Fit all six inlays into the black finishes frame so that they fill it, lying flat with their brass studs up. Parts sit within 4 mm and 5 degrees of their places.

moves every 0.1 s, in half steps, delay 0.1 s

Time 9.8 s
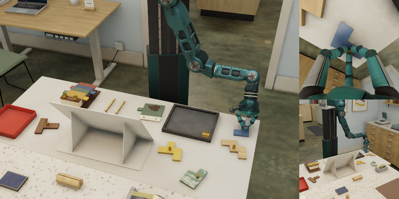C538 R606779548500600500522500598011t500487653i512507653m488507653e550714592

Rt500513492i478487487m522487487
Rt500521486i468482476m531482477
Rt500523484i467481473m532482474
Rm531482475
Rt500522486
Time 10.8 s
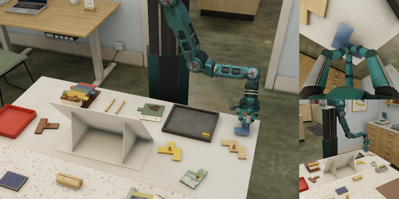C538 R606773548500600500521500598006t500492650i512507653m491505652e550714592

R451440507500504502500t500518488m531484476
R414466515502508502500i465481472m531484475
R394484516502510502500t500513491m531484475
R388490512500512502500t501512492i464480471m531485474
R386494511498512502500i464481471m532485475
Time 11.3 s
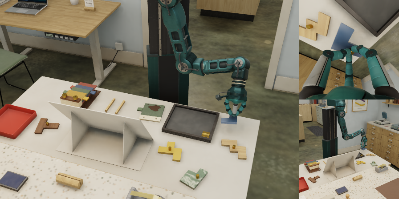C538 R587762550500600500527500596003t500496648i513508654m491505651e538718597

R392500512500512502500t501512493i464481471m532486475
R412514510500510504500t501511493i464481471m532486475
R435528509497506506500t501511493i464481471m532487475
R465536504498504504500t501511492i463481470m533487474
R490536501t501511493i463481470m533488475
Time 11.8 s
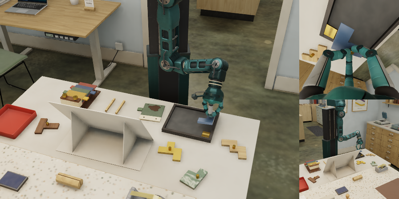C538 R563766553498600499536502593003t500496648i513508654m491505651e518721607

R500528500t501511493i463481469m533488474
R502518500t501510493i463481469m533488474
R500508500t501510494i463481469m533488474
Rt501510494i462481469m533489474
Rt501509494i462481468m534489474
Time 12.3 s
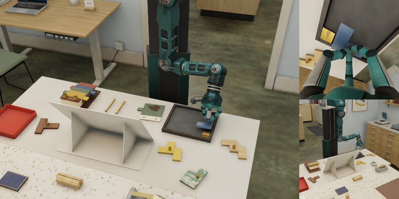C538 R563771553497600499536502593003t500496648i513508654m491505651e517721608

R500500500t501509494i462481468m534489474
Rt501509495i462481468m534489474
Rt501509495i462481468m534489474
Rt502508495i462481468m534490474
Rt502508495i462482468m534490474
Rt502508496i461482468m534490474
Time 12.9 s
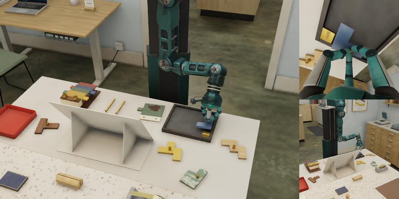C538 R563771553497600499536502593003t500495649i513508654m491505651e517721608

R500504498498502502500t502507496i461482467m534490474
R502508496496502504500t502507496i461482467m535491474
R502510498496502504500t502507496i461482467m535491474
R502510500t502506496i461482467m535491474
R500510500t502506497i461482467m535491474
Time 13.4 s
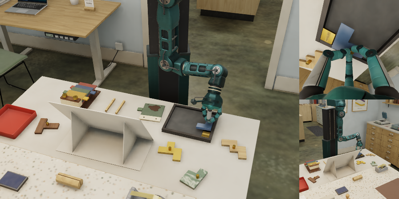C538 R563773552495600496537505593004t500495649i513508654m491505651e517721607

R500510498t502506496i461482466m535491474
R500510498t502506497i461482466m535492474
R502510498t502506496i461482466m535492474
R502508498t502506497i461482466m535492474
R500506500t502506497i461482467m535492474
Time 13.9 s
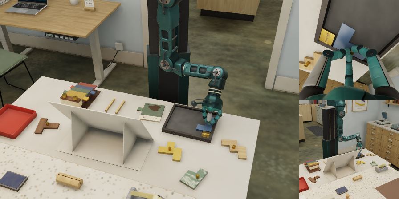C538 R563775552495600496538505593004t500494649i513508653m491505651e518721607

Rt502505497i461482466m535492474
Rt502505497i461482466m535492474
Rt502505497i461482466m535492474
Rt502505497i460482466m535492474
Rt502505498i460482467m535492475
R500498500t502505497i460482466m535492474
R500488500t502505497i460482466m535492474
R500478500t502505497i460482466m535492474
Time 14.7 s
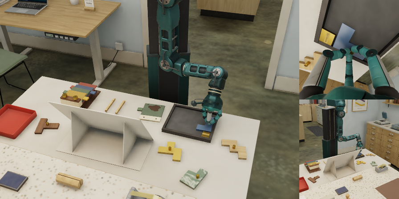C538 R563775552495600497538505593004t500494649i513508653m491505651e518721607

R500476500t502505498i460482466m535492474
R500484500t502504498i460482466m535492474
R500496500t502504498i460483466m535492474
Rt502504498i460483466m535492474
R500502498t502504498i460483465m535492474
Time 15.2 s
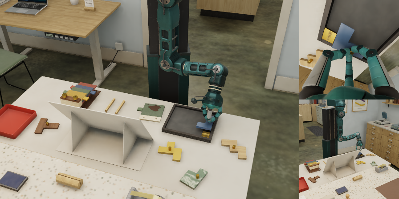C538 R563772552495600496537505593004t500495649i513508653m491505651e518721607

Rt502504498i460483465m535492474
R500500500t502504498i460483465m535492474
Rt502504498i459483465m535492474
Rt502504498i459483465m535492474
Rt502504498i459483465m535492474
Rt502504498i459483465m535492474
Rt502504498i459483465m535492474
Rt502504498i459483465m535492474
Rt502504498i459483465m535492474
R500500502496502502500t502504498i459483464m535492474
R500502502492502503500t502504498i459483464m535492474
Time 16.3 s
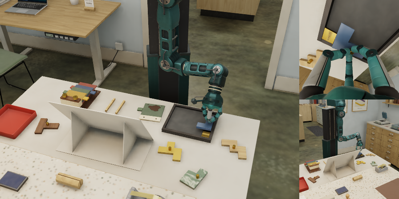C538 R563772552495600496538506592004t500494649i513508653m491505651e518721607

R500502504490502503500t502504498i459483464m535492474
R500502504490504501500t502504498i459483465m535492474
Rt502504498i459483465m535492474
Rt502504498i459483465m535492474
R500500500t502504498i459483464m535492474
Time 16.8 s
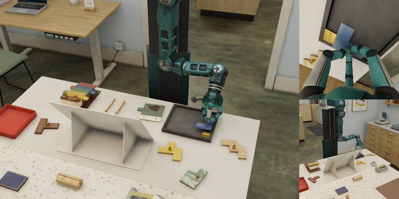C538 R563773552494599489540513591004t500494649i513508653m491505651e517721608

Rt502504498i459483465m535492474
Rt502504498i459483465m535492474
Rt502504498i459483465m535492474
Rt502504498i459483465m535492474
Rt502504498i459483465m535492474
R500500500500500502500t502504498i459483465m535492474
R500500500502500504500t502504498i459483465m535492474
R500502500504500504500t503504498i459484465m535492474
R500506498502502504500t503504498i459484465m535492474
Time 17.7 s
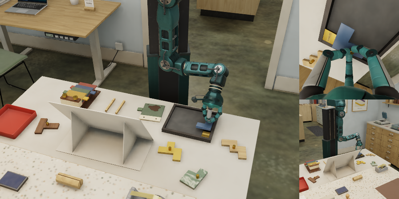C538 R563773552492599490539513591004t500494649i513508653m491505651e517721607

R500510498t503504498i459484465m535492474
R500510500t503504498i459484465m535492475
R500512500t503504498i459484465m535492475
R500512498t503505498i459484465m535492475
R502510498t503505497i459484465m535492474
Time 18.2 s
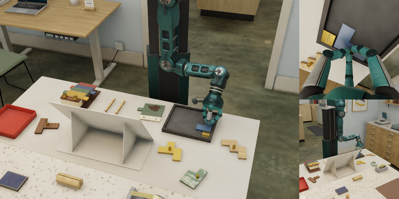C538 R563775552490599490540513591004t500494650i513508653m491505651e518721607

R502510498t503505497i459484465m535492474
R502512498t503505497i459484465m535492475
Rt503505498i459484465m535492475
Rt503505498i459484465m535492475
Rt503505497i459484465m534492475
Rt503505497i459484465m534492475
R502510498t503505497i459484465m534492475
R502502498t503505497i459484465m534492475
R502492498t503505497i459484465m534492475
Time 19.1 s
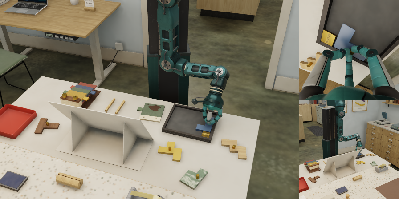C538 R563775552491599490540513591004t500494650i513508652m491505651e519721606

R500482498t503505497i459484465m535492475
R500476500t503505498i459484466m535492475
Rt503504498i459484465m535492475
Rt503504498i459484465m535492475
R500502500t503504498i459484466m535492475
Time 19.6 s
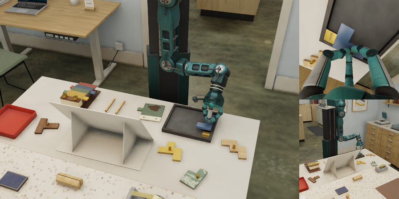C538 R563772552491599490540513591004t500494649i513508652m491505651e519721606

Rt503504498i459484466m535492475
Rt503504498i459484466m535492475
Rt503504497i459484465m535492475
Rt503504497i459484465m535492475
Rt503504498i459484466m535492475
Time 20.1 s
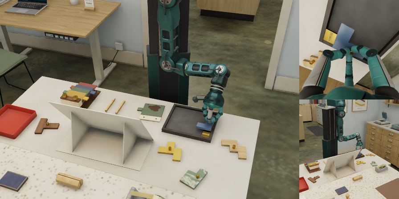C538 R563772552490599490540513591004t500494649i513508652m491505651e519721606

Rt503504498i459484465m535492475
Rt503504498i459484465m535492475
Rt503504498i459484465m535492475
Rt503504498i459484465m535492475
Rt503504498i459484465m535492475
R498502502498498498500t503504498i459484466m535492475
R498504504t503504498i459484466m535492475
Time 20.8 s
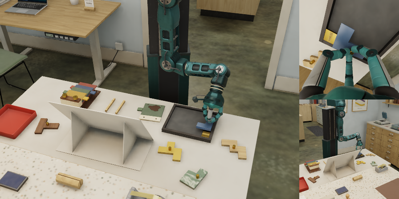C538 R563772552490599490540513591004t500494649i513508652m491505651e519721606

R498508502498500498500t503504498i459484466m535492475
R500510500t503504498i459484465m535492475
R500510500t503504498i459484466m535492475
R502510498t503505498i459484466m535491475
R502512498t503505498i459484466m535491475
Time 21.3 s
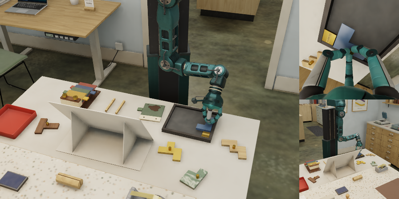C538 R563775552492599489540513591004t500494649i513508652m491505651e517721607

R502510498t503505497i459484465m535491475
R502510498t503505497i459484466m534492475
Rt503505497i459484466m534492475
R502510498t503505497i459484466m534492475
Rt503505498i459484466m534492476
Rt503505498i459484466m534492476
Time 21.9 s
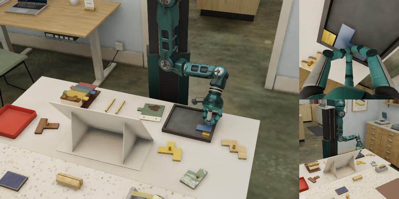C538 R563776552492599489540513591004t500494650i513508652m491505651e518721607

Rt503505498i459484466m534492476
Rt503505497i459484466m534492476
R502502498t503505497i459484466m534492476
R502492498t503505497i459484466m534492476
R502482498t503505497i459484466m534492475
R500476500t503505497i459484466m534492475
Rt503505497i459484465m534492475
R500496500t503504497i459484465m535491475
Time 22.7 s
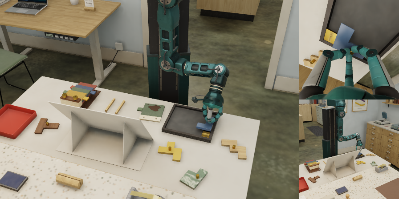C538 R563772552492599489540513591004t500494649i513508652m491505651e518721607

R500502500t503504498i459484466m535491475
Rt503504498i459484466m535491475
Rt503505498i459484466m535491475
R500500500t503505498i459484466m535491475
Rt503505498i459484466m535491475
Rt503505497i459484466m535491475
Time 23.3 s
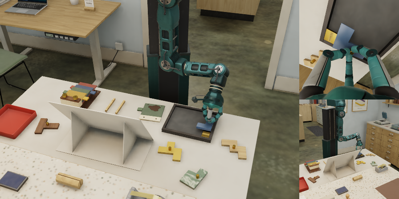C538 R563772552492599489540513591004t500494650i513508652m491505651e518721607

Rt503505497i459484466m535491475
Rt503505497i459484466m535491475
Rt503504497i459485466m535491475
Rt503504498i459485466m535491475
Rt503504498i459485466m535491475
R498498498508500497500t503505498i459485466m535491475
R498498498517502496500t503505497i459485466m535491475
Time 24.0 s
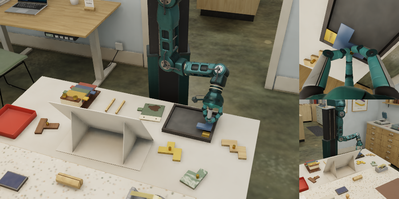C538 R563772552492599489540513591004t500494649i513508652m491505651e518721607

R496498498519502496500t503505497i459485466m535491475
R496498498515502496500t503505497i459485466m535491475
R498502498508502497500t503504498i459485466m535491475
R500506500t503504498i459485466m535491475
R500508500t503504498i459485466m535491475
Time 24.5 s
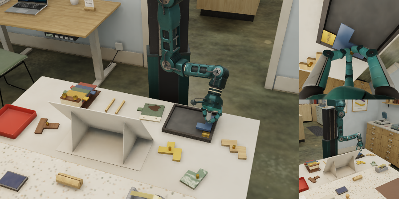C538 R563773551496600502542500591004t500494649i513508652m491505651e520721606

R500508498t503505498i459485466m535491475
R500510498t503505497i459485466m535491475
R502508498t503505497i459485466m535491475
R500506498t503505497i459485466m535491475
Rt503504498i459485466m535491475
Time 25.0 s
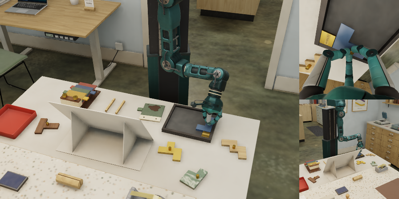C538 R563775551496600503542499591004t500494649i513508652m491505651e520721605

R500500500t503504498i459485466m535491475
Rt503504498i459485466m535491475
Rt503505497i459485466m535491475
Rt503505497i459485466m535491475
R500502500t502503498i468485477m526489482
Rt501501499i487496494m510498495
Rt500499500i500500501m499500500
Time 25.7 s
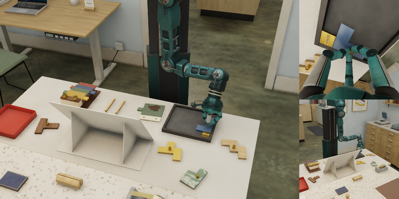C538 R563776551496600502542500591005t500494649i513508653m491505651e520721605

R500504500t500499500i501500500
Rt500498500i501501499m499501500
R500502502t500497500i501501499m498501500
R500496502t500492501i504502499m495503500
R500482500t500485502i509505499m489507500
R500466498t500484502i510506499m487508500
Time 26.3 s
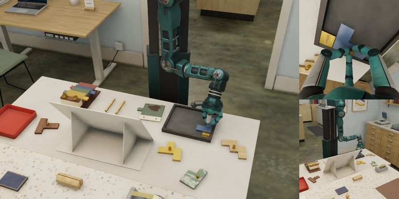C538 R563776551496600502542499591013t500490650i517510653m487507652e520721605

R498448486500498500500t500488502i506504500m491505501
R492440465500496498500t500493501i502501501
R483462432500494498500
R474488405498490498500
R470500392498488498500
